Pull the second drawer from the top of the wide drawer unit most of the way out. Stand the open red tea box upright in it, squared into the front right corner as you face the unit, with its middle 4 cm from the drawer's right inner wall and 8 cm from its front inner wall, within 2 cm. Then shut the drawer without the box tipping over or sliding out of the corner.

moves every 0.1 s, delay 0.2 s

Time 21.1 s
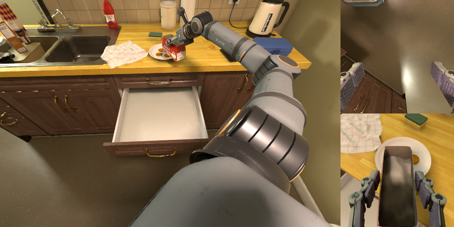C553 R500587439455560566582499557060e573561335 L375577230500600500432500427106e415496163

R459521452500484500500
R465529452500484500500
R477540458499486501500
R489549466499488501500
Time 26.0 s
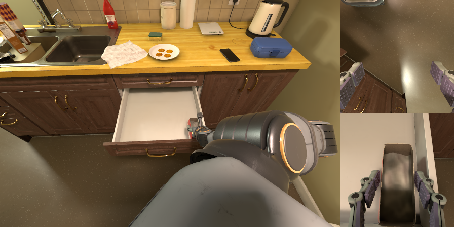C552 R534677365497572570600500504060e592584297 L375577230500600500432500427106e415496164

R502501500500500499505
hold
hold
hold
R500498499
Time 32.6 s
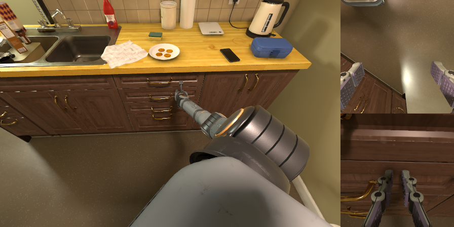C553 R514674439496548588600500504014e540608320 L375577230500600500432500427106e415496163

R500499501501500500500
hold
hold
hold
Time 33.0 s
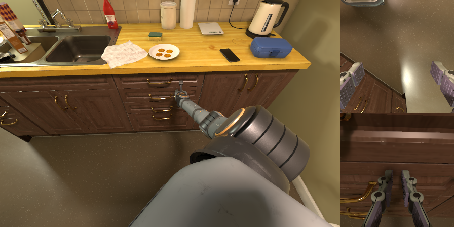C552 R514674439497547588600500504014e538607322 L375577230500600500432500427106e415496163

R501496490
R502494478500500500529
R503493463
R503491454500500500540
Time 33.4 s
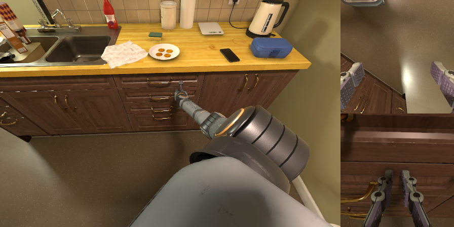C553 R514673438497547588600500504014e539608321 L375577230500600500432500427106e415496163

R503490451500500501540
R503490453500500501540
R502493462500500500540
R501495472500500500540
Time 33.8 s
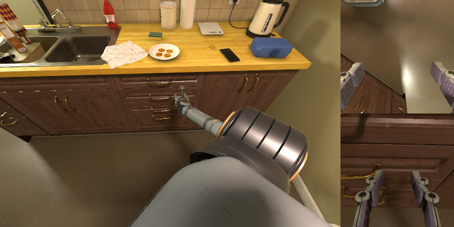C553 R514670422497547588600500504054e555611310 L375577230500600500432500427106e415496163

R501497484500500500531
hold
hold
hold
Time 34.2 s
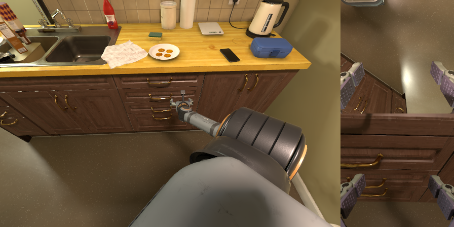C553 R515669412497547588600500504106e563610304 L375577230500600500432500427106e415496163

hold
hold
hold
hold
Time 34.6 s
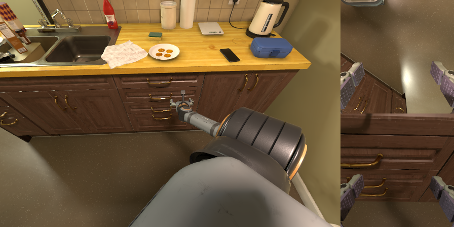C553 R515669412497547588600500504106e563609304 L375577230500600500432500427106e415496163

hold
hold
hold
hold
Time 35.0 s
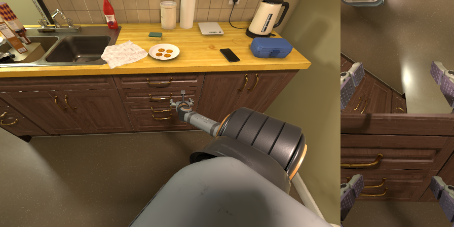C553 R515669412497547588600500504106e563609304 L375577230500600500432500427106e415496163

done
